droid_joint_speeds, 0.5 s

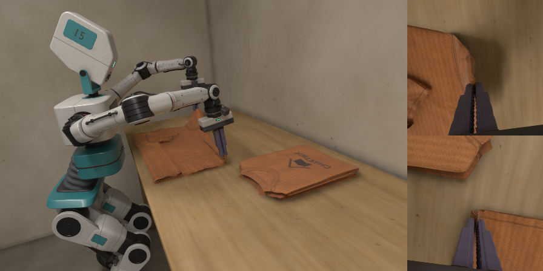R joints 111 37 -110 76 -75 82 -66, 579 -250 848, 12 2 -99, -97 -21 -12, 5. L joints 124 34 -117 71 -62 93 -47, 540 261 931, 0 0 -100, 98 20 0, 5. Torso joints 196. Base. Camera 382 -1265 1284, 12 94 -32, 98 -16 -10

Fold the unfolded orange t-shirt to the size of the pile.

[0.08, 0.18, 0.00, 0.32, -0.08, -0.08, 0.14, 0.95, 0.22, 0.22, 0.04, 0.53, 0.05, 0.03, 0.31, 0.95, 0.000, 0.000, 0.000, 0.000]
